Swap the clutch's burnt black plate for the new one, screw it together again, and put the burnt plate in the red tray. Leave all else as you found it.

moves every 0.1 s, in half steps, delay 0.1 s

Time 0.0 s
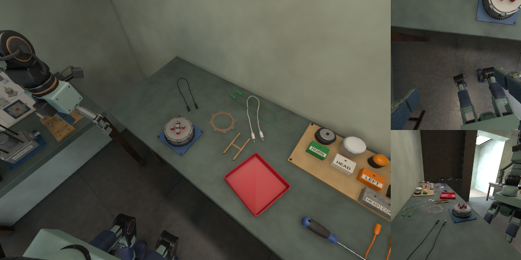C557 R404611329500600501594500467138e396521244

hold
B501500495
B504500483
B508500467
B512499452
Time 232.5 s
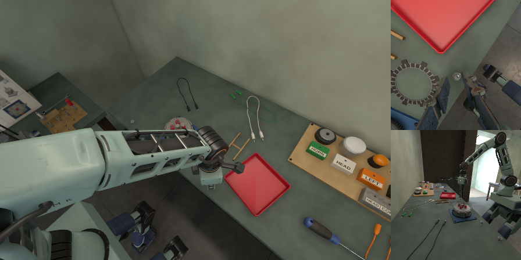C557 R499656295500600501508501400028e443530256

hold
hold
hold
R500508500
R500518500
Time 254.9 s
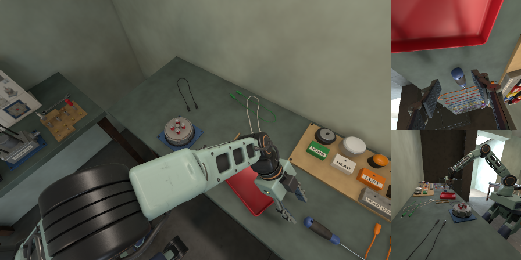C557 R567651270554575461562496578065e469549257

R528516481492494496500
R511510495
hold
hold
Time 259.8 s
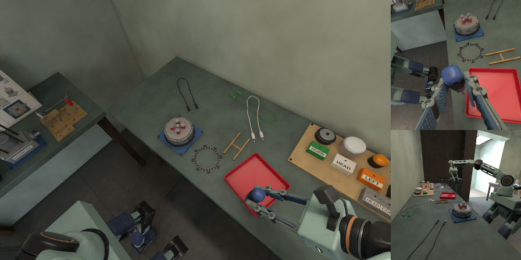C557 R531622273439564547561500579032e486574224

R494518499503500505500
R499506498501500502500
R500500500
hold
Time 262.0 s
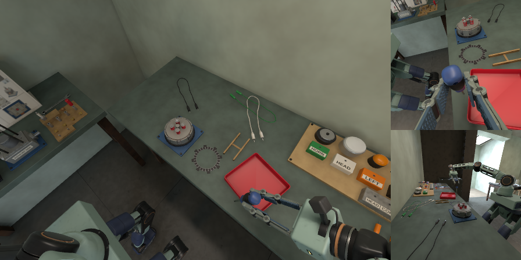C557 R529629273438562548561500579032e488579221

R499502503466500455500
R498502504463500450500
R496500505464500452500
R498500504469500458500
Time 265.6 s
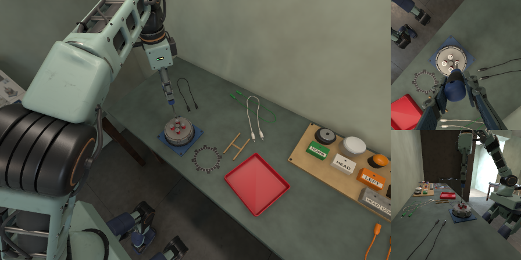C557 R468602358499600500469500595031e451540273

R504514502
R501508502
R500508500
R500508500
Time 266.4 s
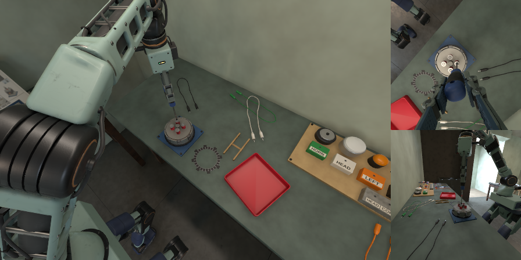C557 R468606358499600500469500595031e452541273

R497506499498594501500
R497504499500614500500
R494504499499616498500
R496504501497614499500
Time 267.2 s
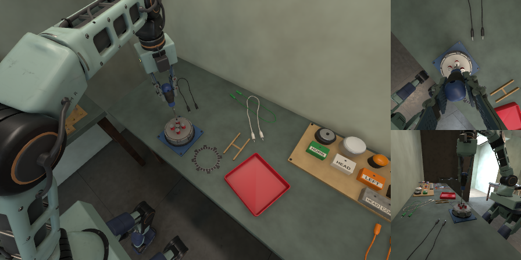C557 R467606359499600502589500546031e443535274

R497504502497614499500e484498509
R497504502498616501500
R498504501498614501500
R499504503498616501500
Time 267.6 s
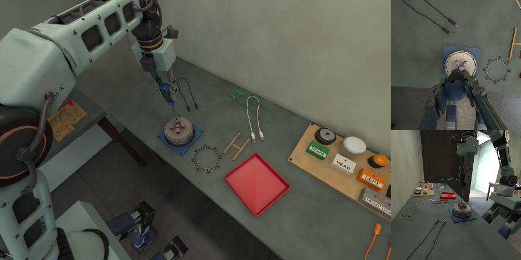C557 R467606359501600502588500453031e438534275

R501504504498612501500
R499504503498616501500
R499504503500616500500
R501504502500614500500
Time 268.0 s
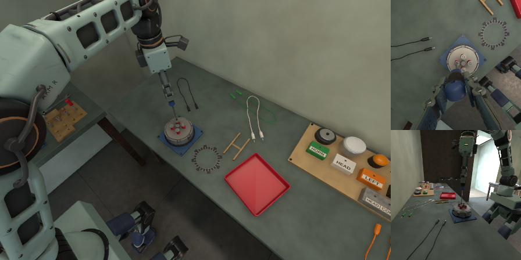C557 R467606360502600500522500402031e434534278

R503504501498614501500
R503504501498616501500
R502504499500616500500e494504509
R502504499500612500500
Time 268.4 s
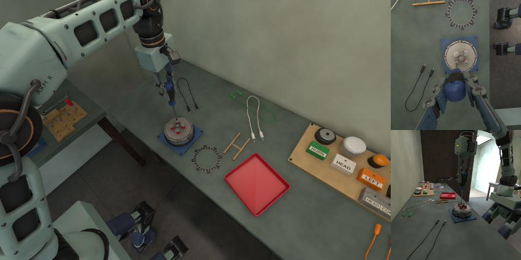C557 R468606360502600499440500420031e431534281

R502502499498604501500
R500496500498566501500
R497488499500516500500
R496486501500454500500
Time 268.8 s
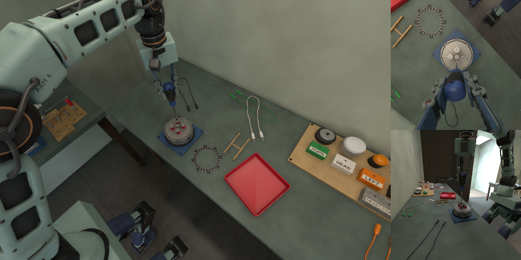C557 R469606360501600498405500468031e430535282

R498494501501406502500
R498500501501386502500
R497498499501382502500
R497498499500382500500
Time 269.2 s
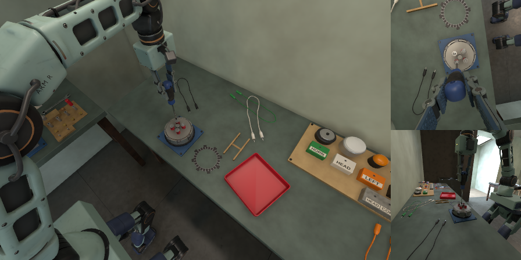C557 R468604360501600499448500414031e431535281

R497500499500384500500
R496500498500382500500e519498485
R498498497501380502500
R499498496501380502500
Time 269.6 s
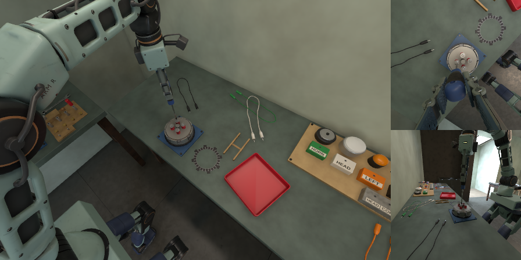C557 R467604360502600500534500406031e434534278

R498500497501382502500
R498500497500382500500
R501500497500382500500
R502500496501382502500
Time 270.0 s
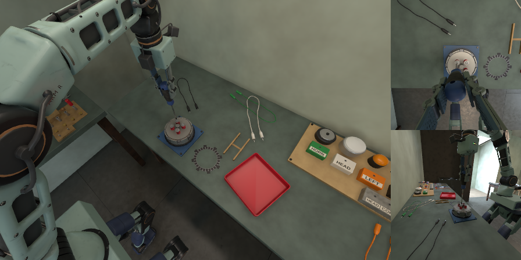C557 R467604359501600502595500468031e438534275

R502498496501382502500
R503498498500382500500
R503500498500382500500e530512494
R503500498501382502500
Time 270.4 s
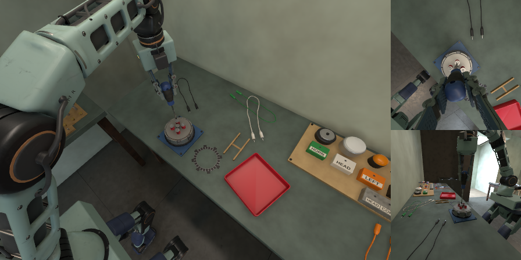C557 R467604359499600501585500553031e442536274

R505500497501380502500
R503500501501380502500
R504500502501386502500
R504500502503398501500
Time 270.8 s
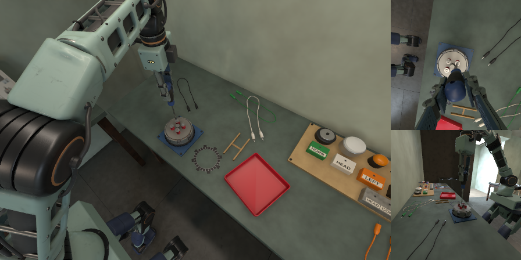C557 R468604358498600500511501599031e448539273

R503500501502422499500
R500508500500456500500
R500516500500486500500
R500514500
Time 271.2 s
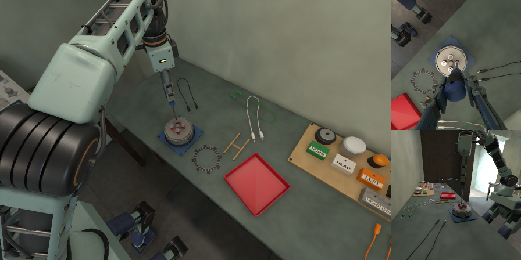C557 R468605359498600499464500593031e452541274

hold
hold
hold
R497504499498548501500
R496504498498596501500e484490499
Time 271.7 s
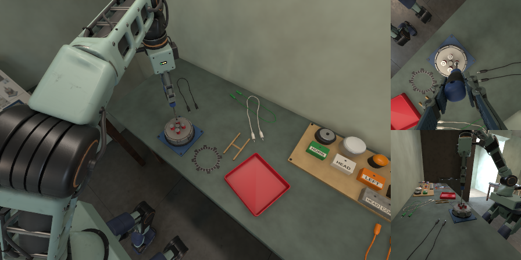C557 R469606358498600500464500593031e452541273

R494504499497614499500
R496504501498616501500
R496504501498618501500
R496504501498618501500
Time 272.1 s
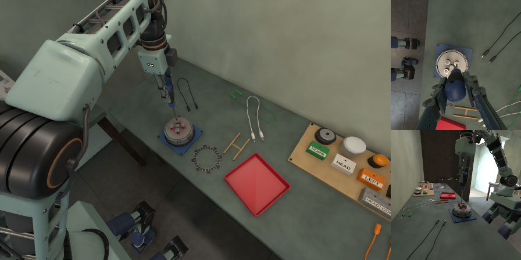C557 R468606358498600501539499592031e447538273

R496504501497616499500
R497504502497618499500
R497504502498616501500
R497504502498618501500
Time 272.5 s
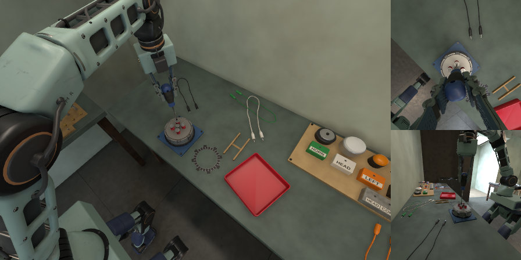C557 R467606359500600502595499530031e441535274

R498504504498618501500e488500511
R498504504498618501500
R499504503499616503500
R499504503499616503500
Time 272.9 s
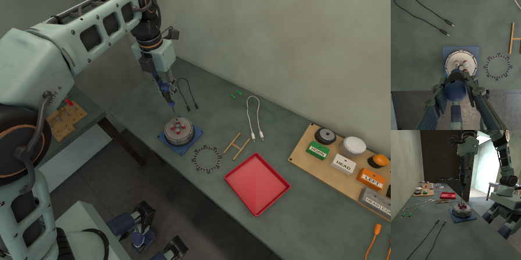C557 R467606359502600502584499446031e437534276

R499504506498616501500
R501504504498618501500
R501504502500616500500
R501504502500618500500
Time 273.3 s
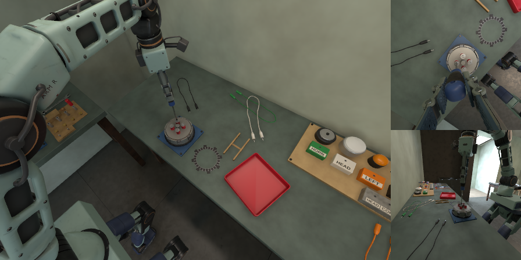C557 R467606360502600500514499401031e433534279

R501504502500618500500
R503504501500616500500
R502504499500618500500
R502504499498608501500e497502507
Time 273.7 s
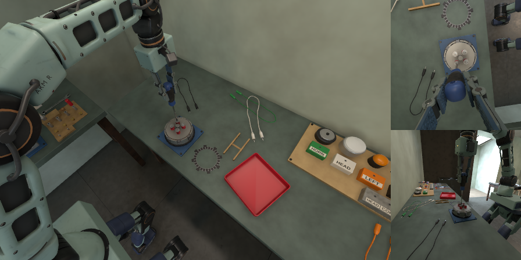C557 R468606360502600499433500425031e430535281

R500496500498568501500
R500488500499520503500
R497488499501456502500
R498494501502406499500
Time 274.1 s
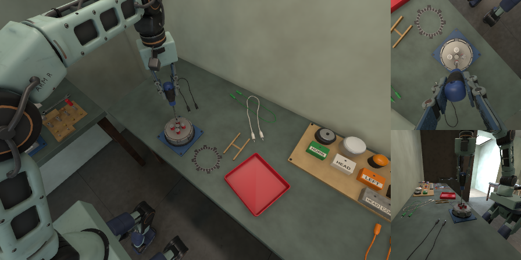C557 R468605360500600498406499466031e430535283

R498498501500386500500
R496498501501380502500
R497500499501382502500
R497498499501382502500
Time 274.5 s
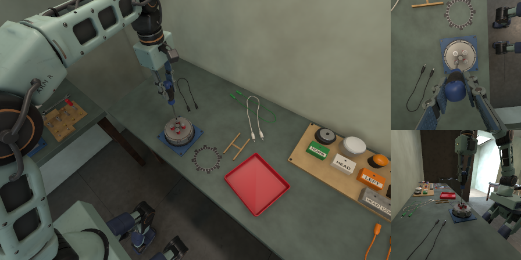C557 R468605360501600499457500410031e432534280

R497498499500382500500
R498500497500382500500
R498500497501382502500
R498498497501380502500e523502484
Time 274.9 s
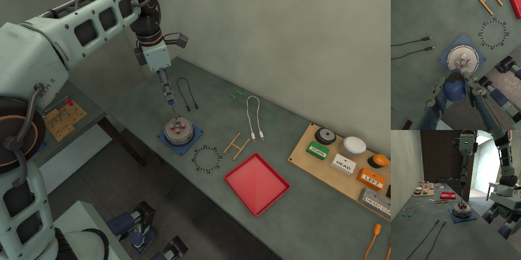C557 R467604360502600500543500410031e434534278

R499498496501380502500
R501500494501382502500
R501500497501382502500
R501500497500382500500
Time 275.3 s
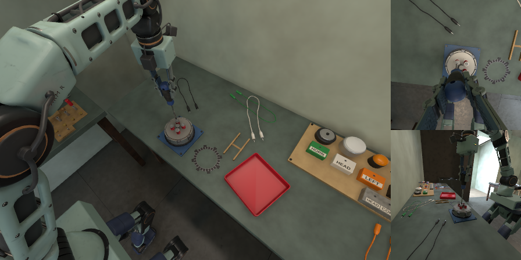C557 R467604359500600502595500468031e439534275

R503500498500380500500
R503498498501382502500
R504500499501380502500
R504500499503380501500e530514494
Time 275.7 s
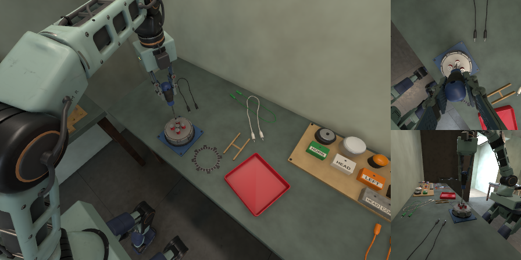C557 R467604359498600501578501563031e443536274

R504500499503380501500
R504498499500386500500
R503500501500400500500
R501502502501420502500
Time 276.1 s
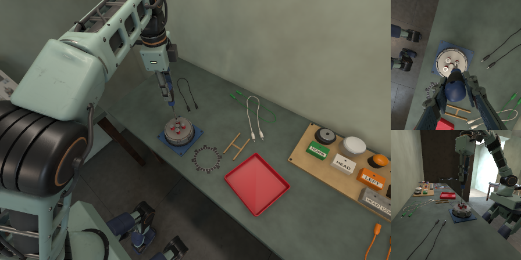C557 R468604358498600500501500600031e449539274

R500510500501454502500
R500516500
R500512500
hold
